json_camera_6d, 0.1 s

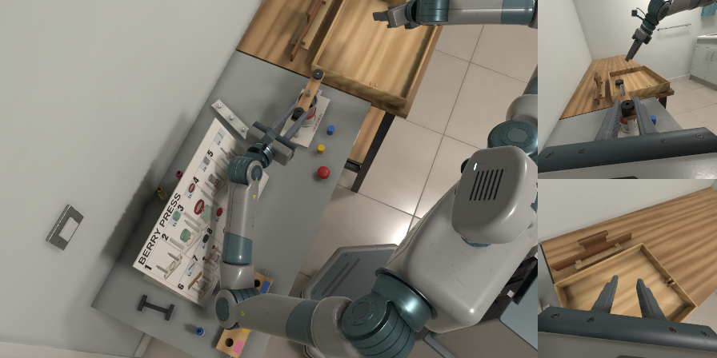R 346 -497 1539, -29 -26 92, 90 -41 16, 42. L 80 -182 1425, 54 -63 55, 83 53 -20, 29. Base. Camera 1434, 0 -36 -93
{"right": {"position": [0.346, -0.497, 1.539], "rotation": [-0.335, -0.873, -0.354, 0.898, -0.410, 0.161], "gripper": 0.042}, "left": {"position": [0.080, -0.182, 1.425], "rotation": [0.164, -0.566, -0.808, 0.827, 0.526, -0.200], "gripper": 0.029}, "base": [0.000, 0.000, 0.000]}

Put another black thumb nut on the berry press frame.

{"right": {"position": [0.345, -0.498, 1.540], "rotation": [-0.334, -0.873, -0.354, 0.898, -0.410, 0.162], "gripper": 0.042}, "left": {"position": [0.080, -0.182, 1.427], "rotation": [0.173, -0.567, -0.805, 0.827, 0.528, -0.194], "gripper": 0.044}, "base": [0.000, 0.000, 0.000]}
